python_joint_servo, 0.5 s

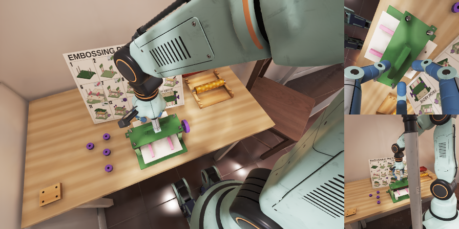R joints -27 -4 125 -6 49 31, 292 153 176, 1 1 -100, 100 -1 1, 43, tips 0 -29 147, 25 14 146, -26 15 147. Torso joints 189. Base. Head -22 60. Camera 39 185 642, 46 -19 -87, -37 -93 0
arm.servo_j([-0.480, -0.070, 2.181, -0.109, 0.860, 0.550])
arm.gripper.move(0.043)
arm.move_thumb(0.000, -0.029, 0.147)
arm.move_index(0.025, 0.014, 0.146)
arm.move_middle(-0.026, 0.015, 0.147)
torso.move(0.189)
base.move(0.000, 0.000, 0.000)
head.move(-0.383, 1.048)

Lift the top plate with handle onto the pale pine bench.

arm.servo_j([-0.472, -0.008, 2.207, -0.123, 0.787, 0.559])
arm.gripper.move(0.017)
arm.move_thumb(0.000, -0.016, 0.147)
arm.move_index(0.014, 0.008, 0.147)
arm.move_middle(-0.014, 0.007, 0.147)
head.move(-0.382, 1.046)
